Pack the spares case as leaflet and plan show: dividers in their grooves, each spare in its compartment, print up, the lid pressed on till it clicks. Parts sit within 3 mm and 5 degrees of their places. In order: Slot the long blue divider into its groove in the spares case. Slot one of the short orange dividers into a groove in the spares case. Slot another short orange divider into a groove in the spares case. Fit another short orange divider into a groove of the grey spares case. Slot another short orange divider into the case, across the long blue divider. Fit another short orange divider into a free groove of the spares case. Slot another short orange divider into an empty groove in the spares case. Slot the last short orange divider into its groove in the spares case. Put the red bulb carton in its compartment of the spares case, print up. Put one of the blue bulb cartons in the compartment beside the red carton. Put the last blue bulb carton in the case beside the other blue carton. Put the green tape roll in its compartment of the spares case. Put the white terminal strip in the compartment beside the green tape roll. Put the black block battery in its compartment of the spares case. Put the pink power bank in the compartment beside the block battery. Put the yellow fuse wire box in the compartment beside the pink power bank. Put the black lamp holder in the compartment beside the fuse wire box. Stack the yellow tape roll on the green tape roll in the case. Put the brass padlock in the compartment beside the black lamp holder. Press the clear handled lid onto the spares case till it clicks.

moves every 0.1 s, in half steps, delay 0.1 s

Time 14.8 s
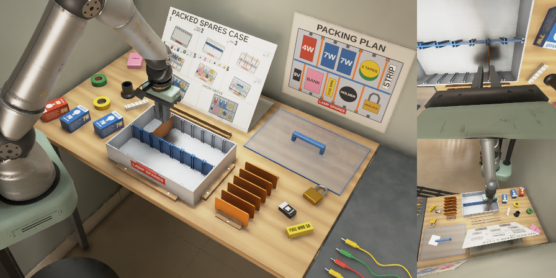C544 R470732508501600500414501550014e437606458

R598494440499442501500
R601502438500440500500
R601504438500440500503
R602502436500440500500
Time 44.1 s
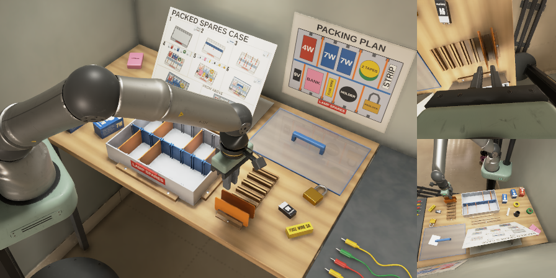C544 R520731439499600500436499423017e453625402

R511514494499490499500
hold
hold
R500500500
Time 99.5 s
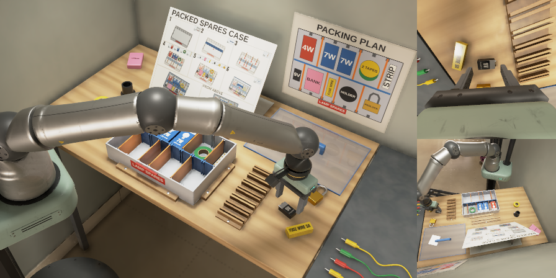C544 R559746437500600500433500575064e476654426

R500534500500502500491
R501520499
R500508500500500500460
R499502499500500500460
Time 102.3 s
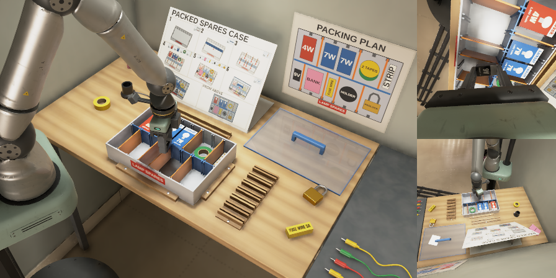C544 R469733481500600500526500597045e429600452

R388502554500534500500
R397504550501532501500e456488525
R408506544501530501500e465494520
R438512530499520501500
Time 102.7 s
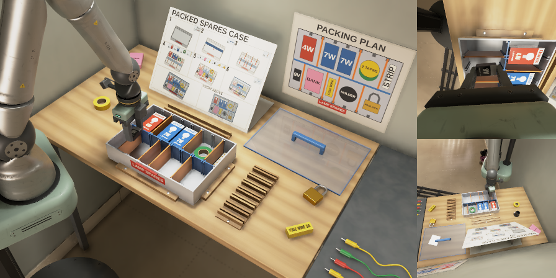C544 R444733493500600500552500586045e414596460

R464518519499510501500
R486514506501506501500
hold
R500500500
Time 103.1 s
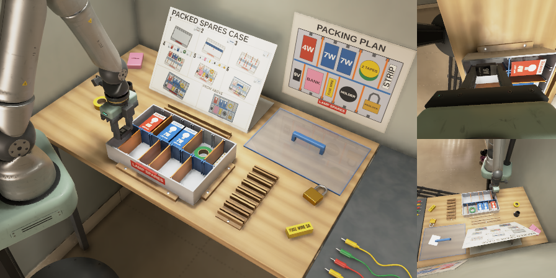C544 R439736496500600500556500583045e414596463

hold
hold
hold
R501518501
R501540501
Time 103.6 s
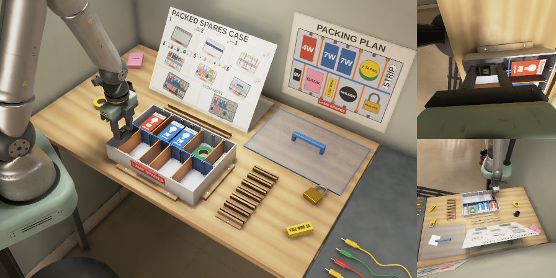C544 R439736496500600500556500583045e414596463

R500556500
R500562500
R500554500
R500538500
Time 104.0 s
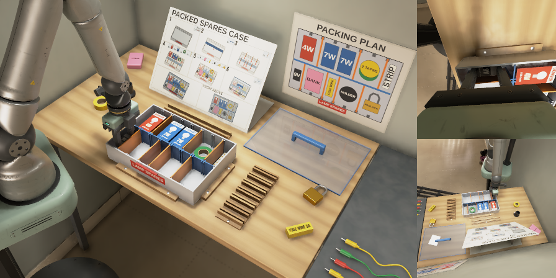C544 R439749496500600500556500583045e424605475

R500520497
R500506500
hold
hold
R500502500500500500510
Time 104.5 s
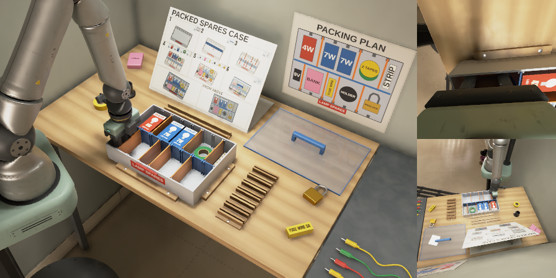C544 R439752496500600500556500583045e425606477

R500502500500500500509
hold
hold
R500488500
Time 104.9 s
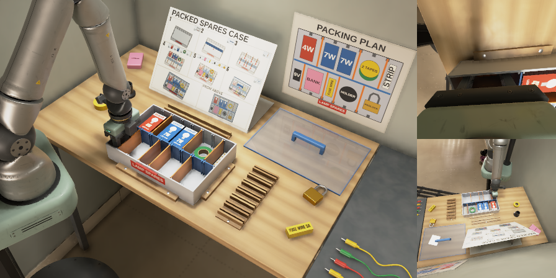C544 R439753496500600500556500583054e425606477

R500466500
R500436500
R500406500
R498406523500506500503
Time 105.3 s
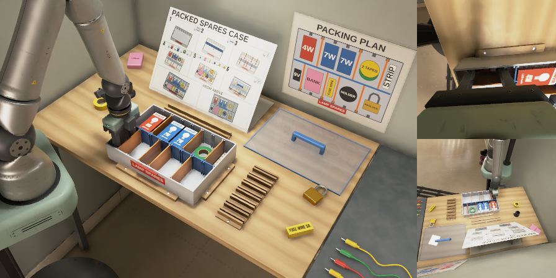C544 R439745496500600500556500583054e420601471

R494430563503516500500
R494462598504522501500
R492488615504528501500
R491502622504530501504e515526560
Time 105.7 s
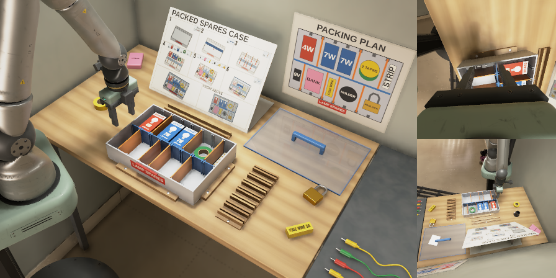C544 R438729511500600503567498574057e410597468

R491506622507532501500e514530562
R491506622507532501500
R491504622507530501500
R491504622507530504505
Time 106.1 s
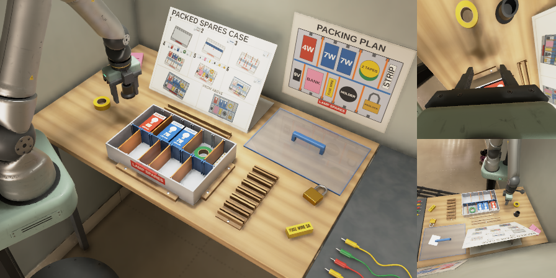C544 R436730535500600506581496558061e412602479

R493504621507530504500
R493506623507530501500
R491506622507530501500
R491504622507530504504
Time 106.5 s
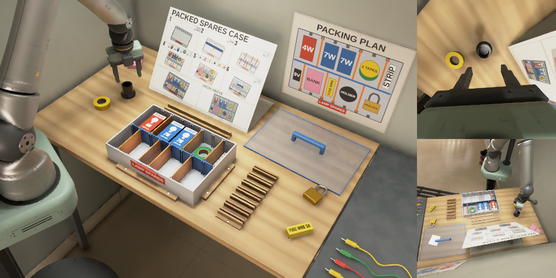C544 R435731562500599510592496538066e411611494

R493504623507530504500
R493504621507530504503
R493506621507530504500
R495520606506528503500
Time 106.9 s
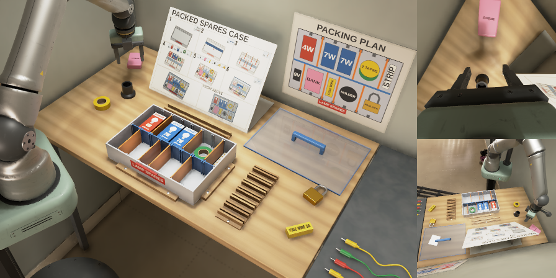C544 R432732589500599515599498515073e408625509

R495544582506520503500e501578550
R498552550504512501500e507562534
R502546521
R502530504
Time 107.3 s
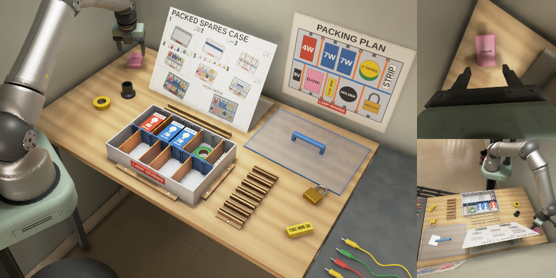C544 R431740607500598517600500499073e407641520

R503514500
hold
hold
hold
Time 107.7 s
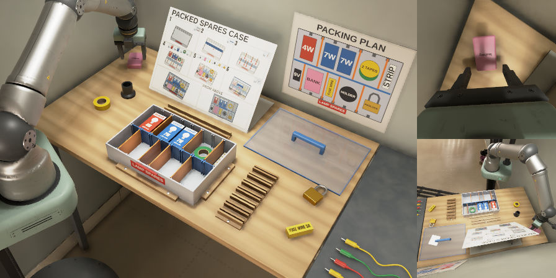C544 R431744608500598518600500499073e408644521

R500514500
R499530499
R499534499500502500500
R500528500500502500492
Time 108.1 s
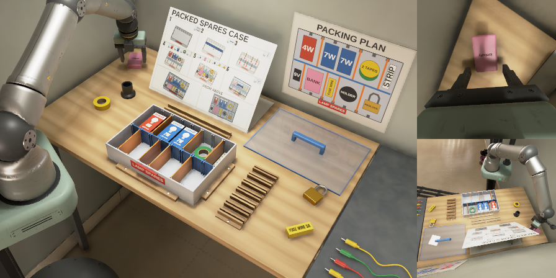C544 R431748608500598518600500499073e408645522

R500516500
R500508500500500500460
R500502500500500500460
R500502500500500500490
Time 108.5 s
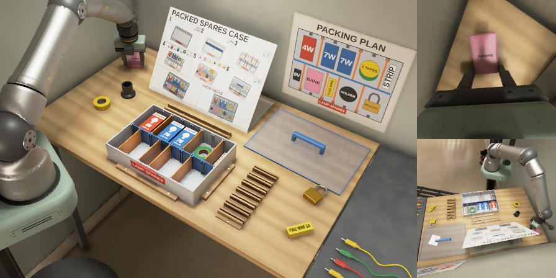C544 R431751608500598518600500498055e408647523

R500502500500500500490
R500500500500500500490
R500488500
R500472500
R500448500
R501432496500496500500
R506418473500482497500
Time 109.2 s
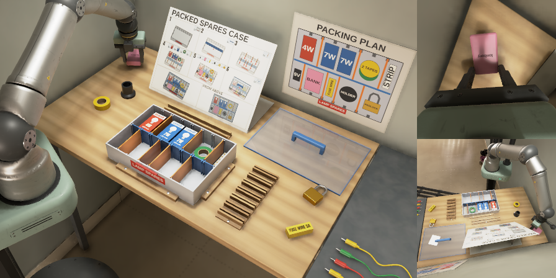C544 R431745608500598518600500498055e407644521

R513418444497466494500
R520444413495446490500
R522480390494430489500
R524496379494424489500e539432427
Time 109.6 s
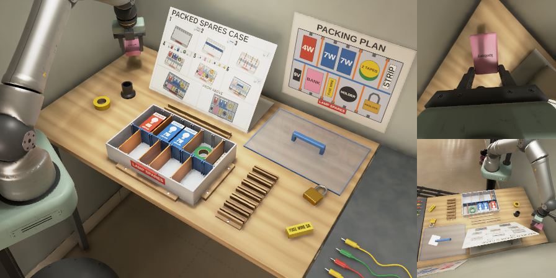C544 R434729596501599517597495524055e409628511

R526496377494422489500
R527496378494422492500
R524496379494422492500
R524498379494422492500
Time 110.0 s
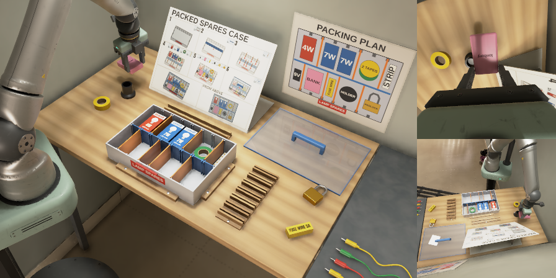C544 R439728570500599513567490574055e416614495

R524498379493422493500
R527498378493422493500
R527496378494424495500
R527496378493424496500
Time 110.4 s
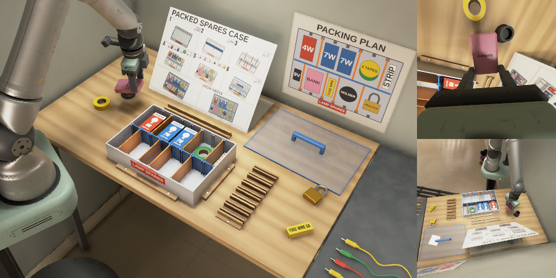C544 R445728543500600508512492599055e421605478

R527498378493422496500e516476423
R526498380494422497500
R526496380494424497500
R522498390493430499500
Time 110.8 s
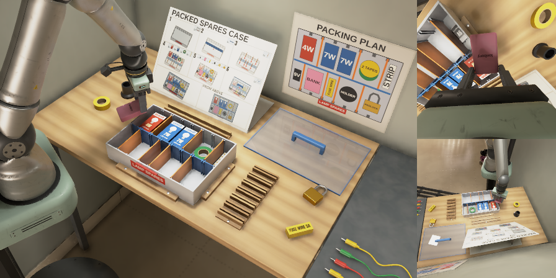C544 R451727516500600504454496589055e424600461

R520504404493438499500
R514512434496456499500
R508518464497476500500
R504512487499490501500
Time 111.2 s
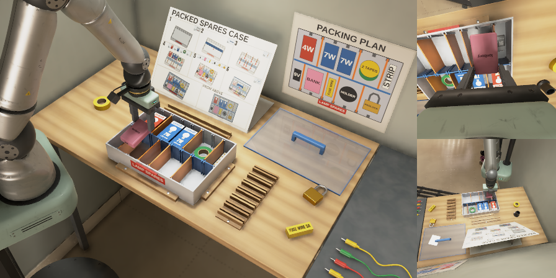C544 R455729495501600501419500558055e425597450

R501504496
hold
hold
R499518501
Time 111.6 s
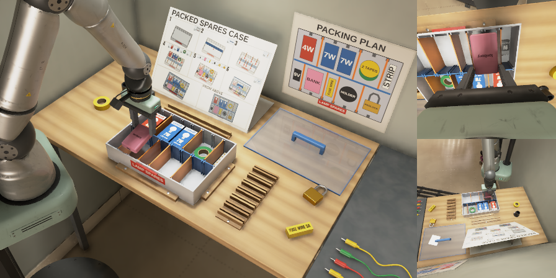C544 R455730493500600500417500556055e426598450

R499534501
R500540500
R499536499
R500530500
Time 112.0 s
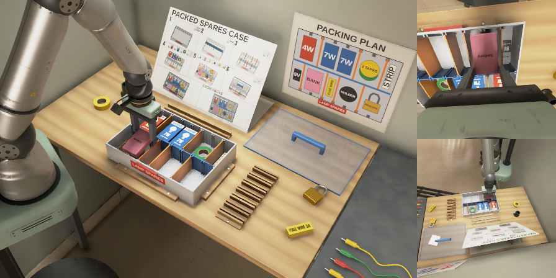C544 R455736494500600500417500556055e430600453

R501524501
R499522501
R500522500
R500522500
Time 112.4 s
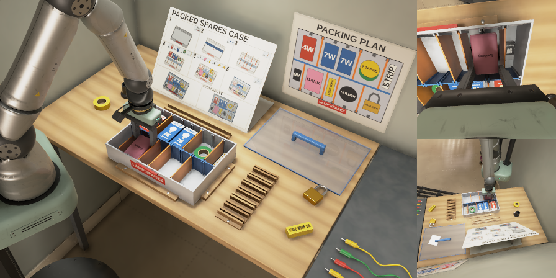C544 R455742494500600500417500556055e434604457

R500520500
R500512500
hold
hold
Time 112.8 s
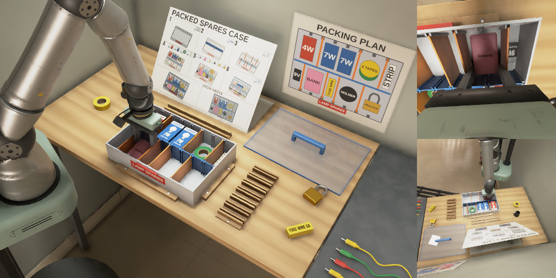C544 R455746494500600500417500556055e436606460

R500500500500500500510
R500500500500500500503
R500500500500500500491
hold
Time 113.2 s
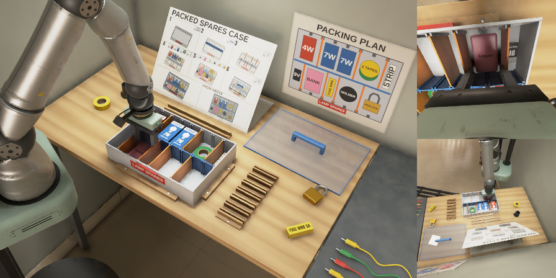C544 R455746494500600500417500556059e437606460

R500498500
R500486500
R500468500
R499448499
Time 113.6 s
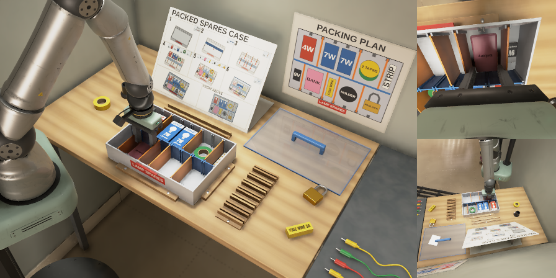C544 R455745494500600500417500556050e436605459

R506434497500498500503
R533438479500492500500e473476443
R565452459500486500504e496490439
R585476442500480500500e519504447
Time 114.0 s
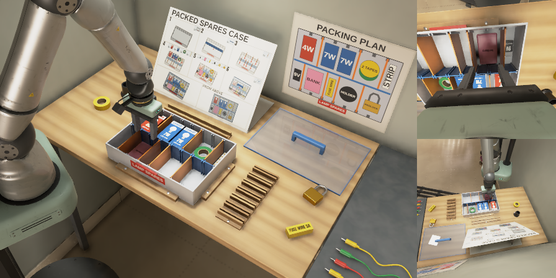C544 R458732492500600500416500554053e429599449

R595496438500478500504
R598504435500478500500
R598504435500478500504
R598504435500478500500
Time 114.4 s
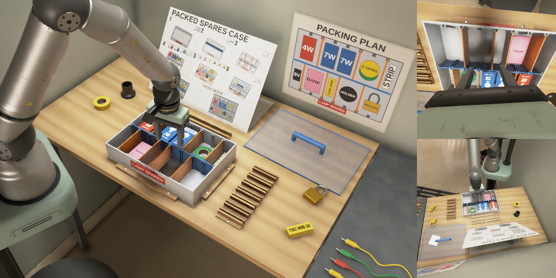C544 R478729478500600500408500540060e435602438

R599504436500478500504
R598504435500478500500
R596504436499478499503
R596504436500478497500
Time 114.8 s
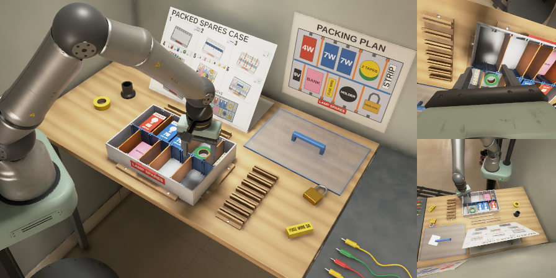C544 R500730464499600500403499524068e445609428

R596504436501476499504
R598504435500476500500
R599504436499478499504e544558461
R598504435499478499500
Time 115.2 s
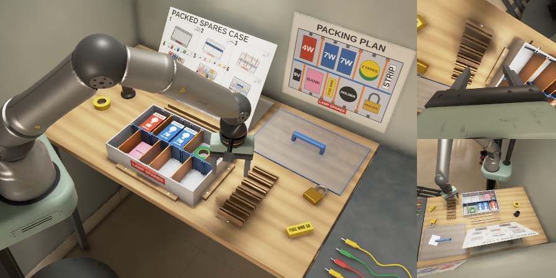C544 R521731449499600500400499506075e454620419

R598504435501478499504
R598504438500478497500
R598504438499478499503
R598506438499478499500
